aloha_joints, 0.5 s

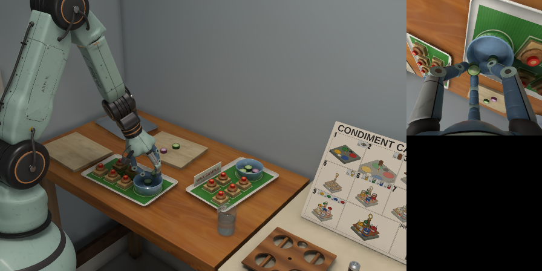R joints 1 13 136 -75 16 -4, 372 -73 869, 27 -27 -92, 29 94 -19, 22, tips 0 -20 146, 17 10 146, -15 9 146. Torso joints 236. Base. Camera -535 -900 1663, 72 51 -48, 59 -81 3
[0.013, 0.230, 2.381, -1.303, 0.280, -0.066, 0.15, 0.000, -0.020, 0.146, 0.017, 0.010, 0.146, -0.015, 0.009, 0.146, 0.236, 0.000, 0.000, 0.000]

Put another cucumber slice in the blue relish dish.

[0.008, 0.304, 2.385, -1.569, 0.274, 0.214, 0.05, 0.000, -0.011, 0.143, 0.006, 0.002, 0.140, -0.006, 0.003, 0.141, 0.236, 0.000, 0.000, 0.000]
